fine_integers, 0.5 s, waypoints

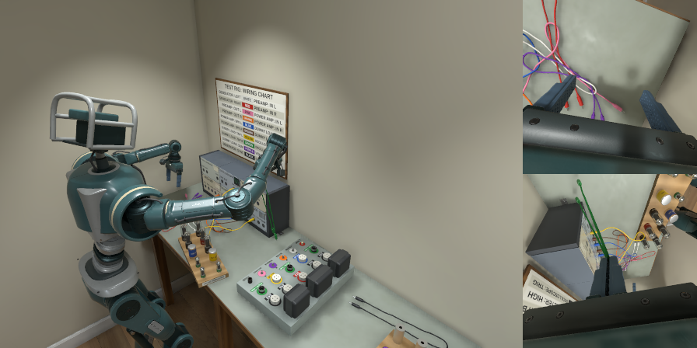R 544 -251 1171, -1 42 -91, -100 -1 1, 2. L 460 394 958, -21 0 -98, -2 100 0, 98. Base. Camera -244 -1115 1779, 60 66 -44, 73 -68 -2
54401,-25088,117083,-19972,19719,4461,205,46023,39391,95823,288,-29342,43,9828,0,0,0

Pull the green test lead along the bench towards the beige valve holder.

55914,-21709,115523,-20000,19695,4429,0,46042,39369,95822,280,-29439,-7,9828,8,-8,-1
